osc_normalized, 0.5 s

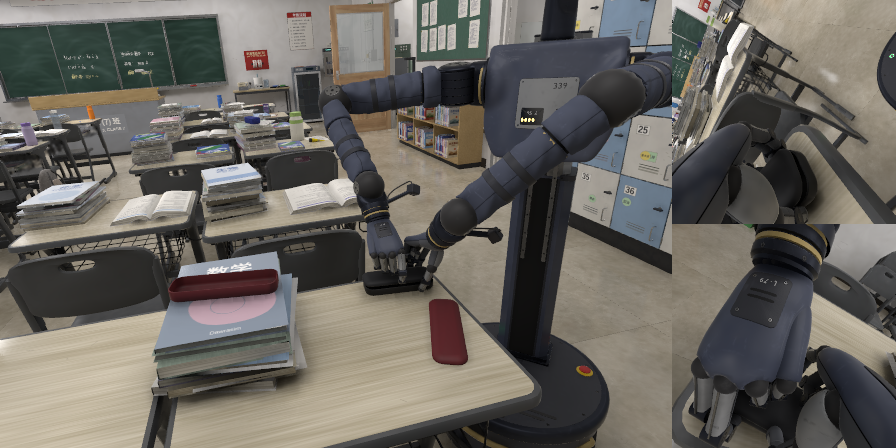R 449 -234 789, -10 10 -99, 78 62 -1, 35, tips 15 13 112, 15 81 111, 6 45 63, -10 43 56, -22 42 51. L 418 -197 778, 20 -26 -95, 79 61 0, 54, tips 15 -11 124, 24 -80 125, 7 -80 125, -10 -43 56, -22 -42 51. Camera 1214 104 1267, -78 -51 -38, -52 85 -7

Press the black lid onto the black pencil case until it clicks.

[-0.004, -0.005, -0.059, 0.015, 0.000, 0.001, 0.59, 0.000, 0.000, 0.000, 0.000, 0.000, 0.000, 0.000, 0.000, 0.000, 0.000, 0.000, 0.000, 0.000, 0.000, 0.000, 0.000, 0.000, 0.000, 0.000, 0.000, 0.000, 0.18, 0.000, 0.000, 0.000, 0.000, 0.000, 0.000, 0.000, 0.000, 0.000, 0.000, 0.000, 0.000, 0.000, 0.000, 0.000]
